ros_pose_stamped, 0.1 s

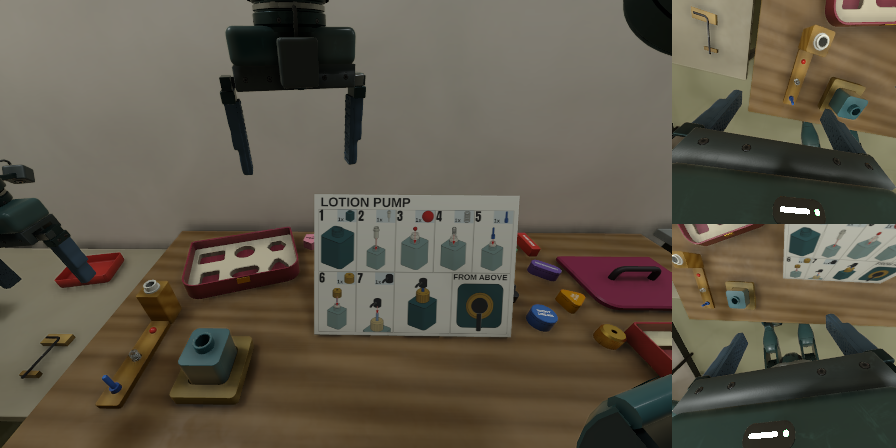R 412 -60 402, 0 0 -100, 0 -100 0, 110. L 505 330 219, -1 -7 -100, -23 -97 7, 110. Base. Head -15 34. Camera 115 -23 512, 80 -21 -57, -26 -97 0
right_pose: {position: {x: 0.4123, y: -0.0595, z: 0.4025}, orientation: {x: 1.000, y: 0.000, z: 0.000, w: 0.000}}
right_gripper: {position: 0.1100}
left_pose: {position: {x: 0.5053, y: 0.3302, z: 0.2192}, orientation: {x: 0.993, y: -0.116, z: -0.002, w: 0.037}}
left_gripper: {position: 0.1100}
base: {forward: 0.0000, left: 0.0000, turn_left: 0.000}
head: {pan: -0.260, tilt: 0.602}

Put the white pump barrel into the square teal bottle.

right_pose: {position: {x: 0.4122, y: -0.0596, z: 0.4020}, orientation: {x: 1.000, y: 0.000, z: 0.000, w: 0.000}}
left_pose: {position: {x: 0.5118, y: 0.3237, z: 0.2243}, orientation: {x: 0.992, y: -0.129, z: 0.002, w: 0.011}}
